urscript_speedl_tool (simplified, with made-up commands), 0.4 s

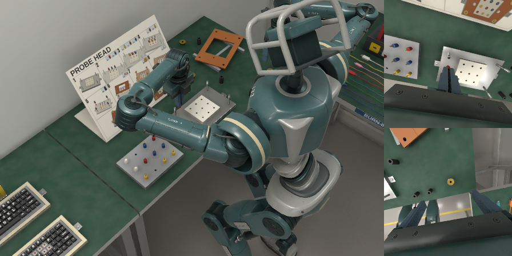R 315 1217 1356, -1 100 0, 68 0 73, 110. L -55 1241 1109, 0 100 -1, 67 0 74, 3. Base. Camera 1357, -1 78 62, 100 1 0

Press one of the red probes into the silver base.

right: speedl(in_tool([0.000, 0.000, 0.000, 0.00, 0.00, 0.00]), a=5)
right: rq_move(0)
left: speedl(in_tool([-0.005, 0.115, 0.059, 0.00, 0.00, 0.00]), a=5)
left: rq_move(255)
set_base([0.000, 0.000, 0.000])
